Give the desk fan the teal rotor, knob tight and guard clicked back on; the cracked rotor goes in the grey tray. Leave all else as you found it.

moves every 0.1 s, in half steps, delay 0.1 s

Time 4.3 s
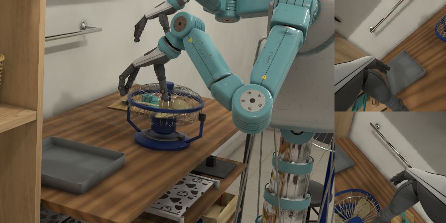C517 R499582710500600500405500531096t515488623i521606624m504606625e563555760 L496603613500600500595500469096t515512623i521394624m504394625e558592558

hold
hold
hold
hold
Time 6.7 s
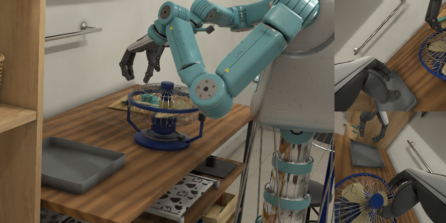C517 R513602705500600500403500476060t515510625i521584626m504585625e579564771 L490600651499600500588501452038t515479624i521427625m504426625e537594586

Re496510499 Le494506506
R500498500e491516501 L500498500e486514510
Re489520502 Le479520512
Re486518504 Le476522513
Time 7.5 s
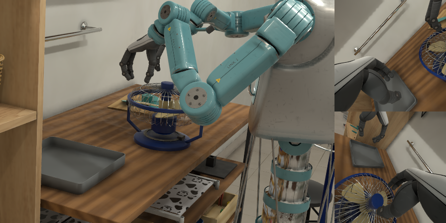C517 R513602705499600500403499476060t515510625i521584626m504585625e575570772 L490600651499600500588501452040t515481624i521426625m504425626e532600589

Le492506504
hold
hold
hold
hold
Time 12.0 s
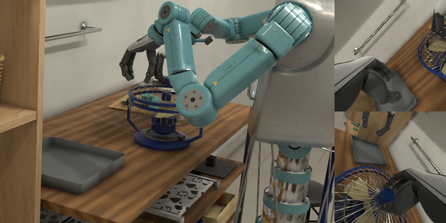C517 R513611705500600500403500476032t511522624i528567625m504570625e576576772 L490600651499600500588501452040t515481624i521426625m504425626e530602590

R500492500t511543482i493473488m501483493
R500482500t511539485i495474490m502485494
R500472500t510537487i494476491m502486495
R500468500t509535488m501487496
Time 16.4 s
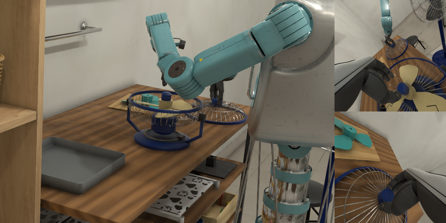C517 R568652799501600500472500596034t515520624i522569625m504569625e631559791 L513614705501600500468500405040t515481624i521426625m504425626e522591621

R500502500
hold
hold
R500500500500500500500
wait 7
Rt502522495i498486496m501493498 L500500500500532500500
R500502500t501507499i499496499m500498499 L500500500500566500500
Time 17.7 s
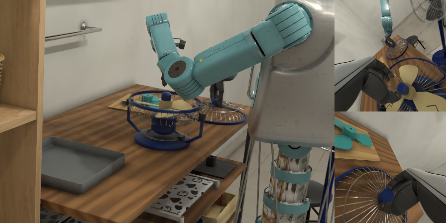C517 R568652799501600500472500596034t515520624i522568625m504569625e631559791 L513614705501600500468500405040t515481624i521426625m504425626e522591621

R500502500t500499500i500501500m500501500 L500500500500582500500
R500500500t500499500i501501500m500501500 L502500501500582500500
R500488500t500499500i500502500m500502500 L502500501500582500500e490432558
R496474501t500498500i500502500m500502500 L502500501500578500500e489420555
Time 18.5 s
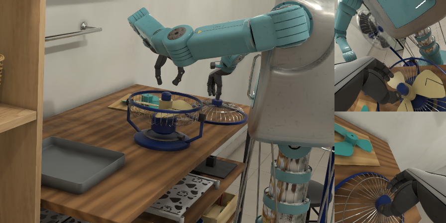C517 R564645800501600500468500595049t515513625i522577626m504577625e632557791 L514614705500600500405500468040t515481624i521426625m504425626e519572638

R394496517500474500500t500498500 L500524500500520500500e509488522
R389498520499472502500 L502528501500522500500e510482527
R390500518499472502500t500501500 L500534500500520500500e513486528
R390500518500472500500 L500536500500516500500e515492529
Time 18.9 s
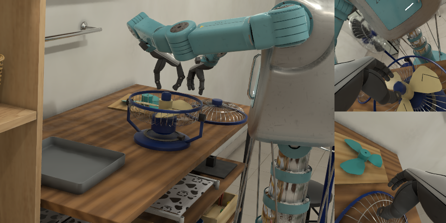C517 R543643804501600500452501588061t515509624i521584626m504584625e620562791 L514619705500600500402500481040t515481624i521426625m504425626e521568643

R389500520500472500500 L498532499e512496519
R389500520501472503500 L500522500500504500500e509500512
R394500517501474503500 L502512501
R398502517502474501500
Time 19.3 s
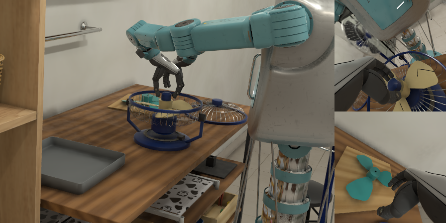C517 R517643809501600500434501575060t515509624i521584626m504584625e599567787 L514626705501600500401501489040t515481624i521426625m504425626e524568647

R412502515500478500500
R428500511500482500500 L498500499
R450500508502488501500
R468500506501492503500
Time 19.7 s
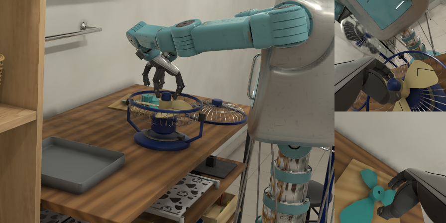C517 R501643811501600499424501565060t515509624i521584626m504584625e586569782 L514626705501600500401501489040t515481624i521426625m504425626e524568647

R485500505
R495500502
hold
hold
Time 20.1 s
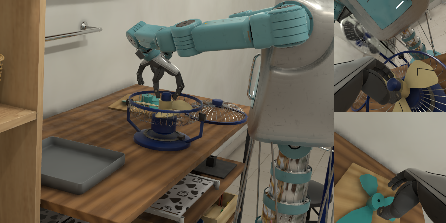C517 R497643812500600500422500562060t515509624i521584626m504584625e582570779 L514626705501600500401501489040t515481624i521426625m504425626e524568648

hold
Lt500495500i500505500m500506500
hold
L500500500500498500500t500495500
Lt500496500i500505500m500506500e494494494
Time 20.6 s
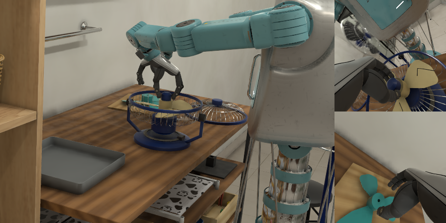C517 R497643812500600500422500562060t515509624i521584626m504584625e582570779 L514626705501600500401501489032t515477624i521430625m504430626e524568648

Lt500501500i500505500m500506500
L500500500500498500500i500500501m500503500
Lt501486497i500508498m500504498
L498500499500494500500t503471491i499516494m500507496
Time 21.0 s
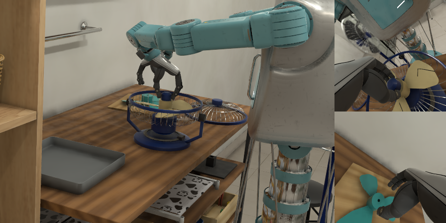C517 R497643812500600500422500562060t515509624i521584626m504584625e582570779 L514626705501600500401501487030t515478624i521432626m504434626e523567647

L500500500500478500500t503470490i499519493m500510495
L500500500500456500500t503475492i499516494m500509496
L500498500500424500500t504471490i499520493m501512496e453516400
L499498502500400500500t507467487i499521492m501513495
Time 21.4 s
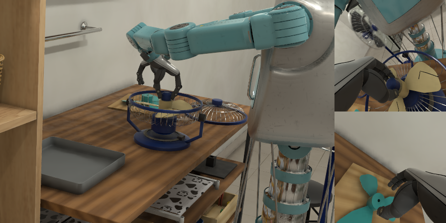C517 R497643812500600500422500562060t515509624i521584626m504584625e582570779 L514626705500600499406500466025t511474624i522434625m504434625e519569640

L499498502502392501500t509464485i498523491m501515494
R500502500 L497498501502394501500
L497498501502402501500t509465485e480484425
L498498499500412500500
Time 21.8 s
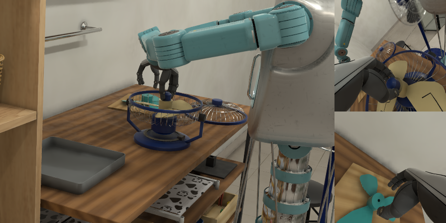C517 R497643812500600500422500562060t515509624i521584626m504584625e582570779 L514626705500600499454499411024t514473624i522434625m504434625e511572617

L498498499500418500500e488470468
L499498497500418500500
L499498497502418501500
L498498499502414501500
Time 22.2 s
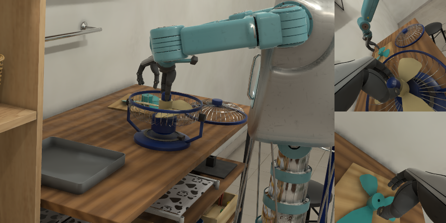C517 R497643812500600500422500562060t515509624i521584626m504584625e582570779 L514626705501600499511499401024t516473624i521433625m504434625e509567610

L498498499499402502500
L498498499499390502500
L498498499499384502500e526532575
L498496499499382502500t503465486i499525491m500513495
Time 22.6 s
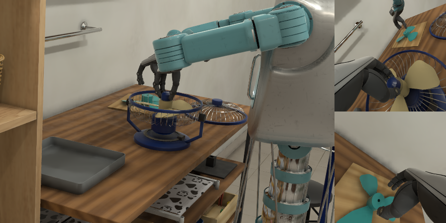C517 R497643812500600500422500562060t515509624i521584626m504584625e582570779 L514626705501600500574499432024t517473624i521433625m504435625e512574615

L500496500497382501500e544524598
L501498498497382501500e542500602
L501498498497384501500e536468602
L501498498497392501500e535462591
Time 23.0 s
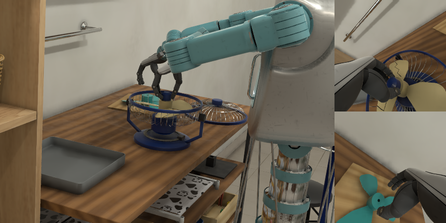C517 R497643812500600500422500562060t515509624i521584626m504584625e582570779 L514626705501600500600499510024t517473624i522434625m503436625e520577634

L501496498499430502500
L501496498499472502500
Lt502464485
hold
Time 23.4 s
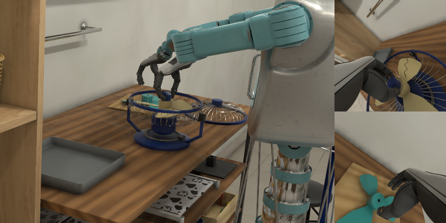C517 R497643812500600500422500562060t515509624i521584626m504584625e582570779 L514626705500600500587500550024t517473624i522434625m503436625e525573646

hold
Lt501481494i498513496m501506497
L498496499500506500500t501500500i500501500m500501500
L498498499500524500500t500501500i500499500m500499500
L498498499501550498500t500501500i501498500m500498500e470484464
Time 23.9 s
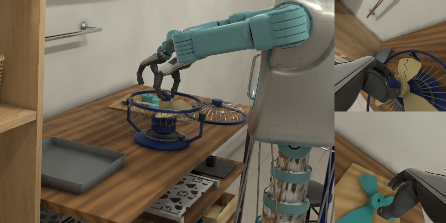C517 R497643812500600500422500562060t515509624i521584626m504584625e582570779 L513626705500600499588500547026t517475624i522433625m504435626e525573646

L498498499501580498500t499501500i500498500m500498500
L498498499500602500500t499502500i500498500m500497500
L500500500500614500500t499506500i499493500m500492500e453492407
L500502500501618498500t498506500i499494500
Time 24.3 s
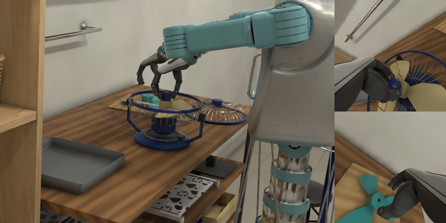C517 R497643812500600500422500562060t515509624i521584626m504584625e582570779 L513626705500600499599500490032t517478624i522430625m503432626e517569636

L500500500501618498500t498503500i499497500
L500498500503616499500t499500500e471466413
L503500499501612498500
L501500498501606498500
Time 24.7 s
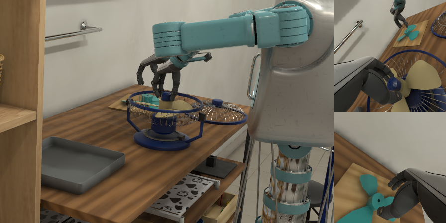C517 R497643812500600500422500562060t515509624i521584626m504584625e582570779 L513626705500600499560499420041t515482624i521426625m503425626e510565617

L500500500503594499500t500499500m501500500
L497498501503582499500
L497498503503574499500
L497498503501572498500
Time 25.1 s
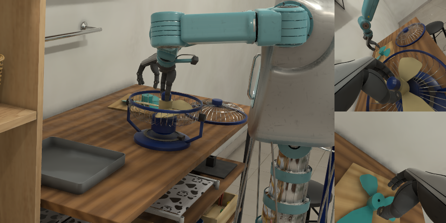C517 R497643812500600500422500562060t515509624i521584626m504584625e582570779 L513626705500600499499499400040t516481624i521426625m504425626e508559612

L499498502501574498500
L502500501501576498500e516556531
L502500501502586501500
L503502499500600500500
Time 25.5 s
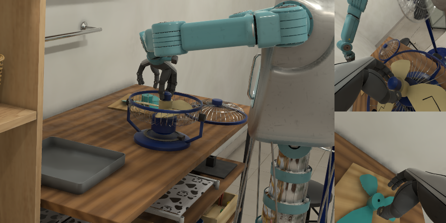C517 R497643812500600500422500562060t515509624i521584626m504584625e582570779 L513626705501600499449500414040t516481624i521426625m504425626e509565616

L502500501500606500500
L501500503500598500500
L499500502500588500500
L500498500499564502500
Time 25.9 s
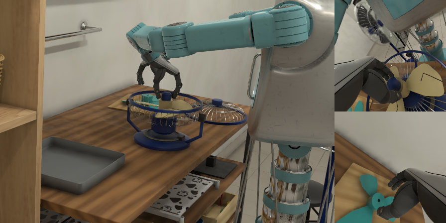C517 R497643812500600500422500562060t515509624i521584626m504584625e582570779 L513626705501600500405501468040t516481624i521426625m504425626e517568636

L501498498499530502500
L499500497499508504500
hold
hold
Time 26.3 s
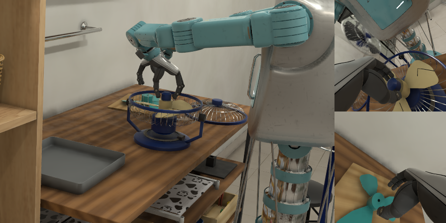C517 R497643812500600500422500562060t515509624i521584626m504584625e582570779 L514626705501600500401501489040t516481624i521426625m504425626e524566648

Lt500496500i500504500m500504500
L498500499t500495500i500505500m500506500
L499500497500498500500i500505500
Lt499495500i500505500m500506500
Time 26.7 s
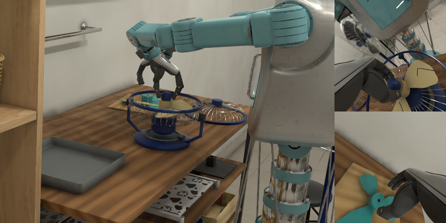C517 R497643812500600500422500562060t515509624i521584626m504584625e582570779 L513626705500600500401500489033t516477624i521430626m505429626e524565648

Lt499496500i500506500m500506500
L500500500500496500500t499500500i500501500m500501500
L497502501500478500500t501493498i499505498m500502498
L497502501500454500500t501486496i499508497m500504497e460508433
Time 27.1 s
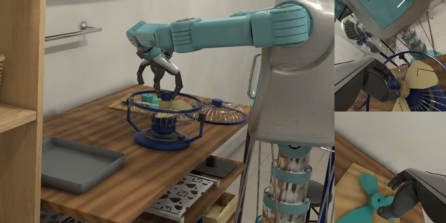C517 R497643812500600500422500562060t515509624i521584626m504584625e582570779 L514626705500600500401500485030t515477625i522432626m504432626e523566646

L498502499500424500500t502481494i499512496m500507497
L498500499500402500500t501483495
L498498499502394501500i499513497
L498498499502396501500e471486403
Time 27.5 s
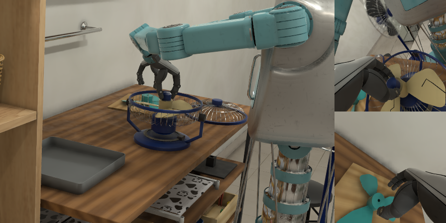C517 R497643812500600500422500562060t515509624i521584626m504584625e582570779 L514626705500600499424499435026t516473624i521432625m504432625e513568628

L496498501502402501500
L496500501500412500500
L496500499500420500500e492482468
L496500499500420500500e500512477
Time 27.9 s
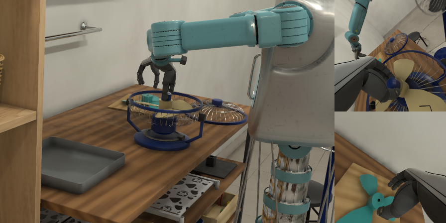C517 R497643812500600500422500562060t515509624i521584626m504584625e582570779 L514626705500600499487499401026t516474624i521432625m504432625e508563612

L496500499500414500500
L496500499499408502500
L496500499499398502500
L496498499501388503500t499484496
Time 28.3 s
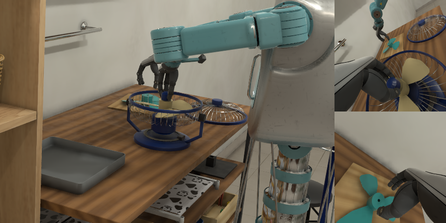C517 R497643812500600500422500562060t515509624i521584626m504584625e582570779 L514626705501600499541499409026t516474624i521432625m504432625e509568611

L496498499501382503500
L496498499499382502500
L497498497497382501500e542526596
L498498495497384501500e541498600
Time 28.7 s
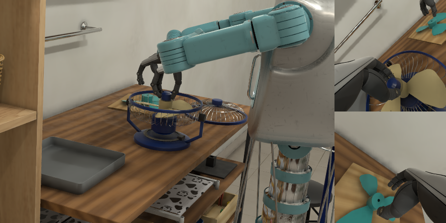C517 R497643812500600500422500562060t515509624i521584626m504584625e582570779 L514626705501600501595499468026t516474624i521433625m504433625e515576624

L499500496497384501500e540476597
L499498496497392501500e536462589
L499498496497430501500
L499498496499472502500
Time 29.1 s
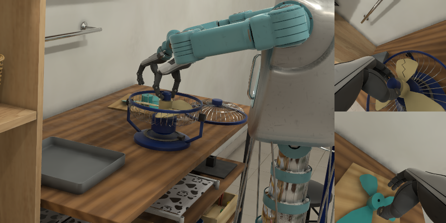C517 R497643812500600500422500562060t515509624i521584626m504584625e582570779 L513626705501600500590499544026t516475624i521433625m504433625e523573643

L502498494500494500500
hold
hold
L501498498t499491498i500506499m500502500
L499498497498506499500t500501500i500501500m500501500e494490498
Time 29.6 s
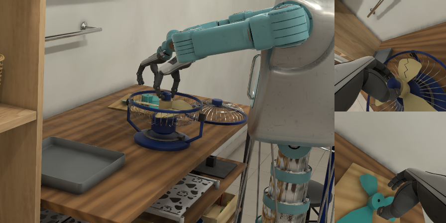C517 R497643812500600500422500562060t515509624i521584626m504584625e582570779 L513626705500600500587500550026t516475624i521433625m504434625e525573646

L501498498498526499500i500499500m500499500e483486483
L499500497501550498500t500501500i500498500m500498500
L498500499501580498500t499501500i500498500m500497500
L500500500501602498500t499502500i500497500m500497500
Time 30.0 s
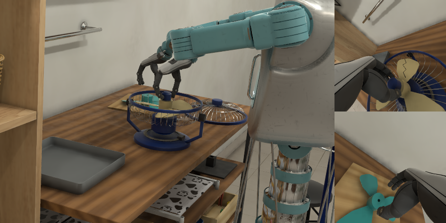C517 R497643812500600500422500562060t515509624i521584626m504584625e582570779 L513626705500600500594500535030t517477625i521431626m504433625e522571643

L500500500500614500500t499504500i500495500m500495500e454488407
L500500500500618500500t499504500m500495500
L500500500501618498500t499502500
L501500498501616498500e471468415
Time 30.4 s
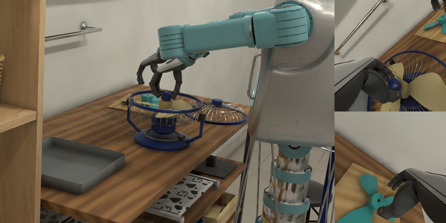C517 R497643812500600500422500562060t515509624i521584626m504584625e582570779 L513626705500600500592500460038t516481625i521427626m504427625e513568626

L501500498501610498500
L503500499501604498500
L500500500501594498500
L497498501503582499500
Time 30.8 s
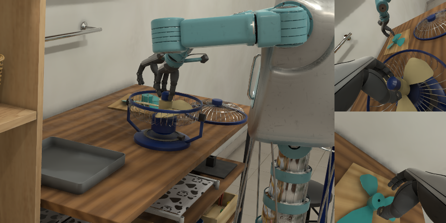C517 R497643812500600500422500562060t515509624i521584626m504584625e582570779 L514626705500600499536499407040t516481625i521426626m504426625e508561613

L497496503503572499500
L497498503502570501500
L499500502500574500500e510542520
L502500501501578498500e517564529
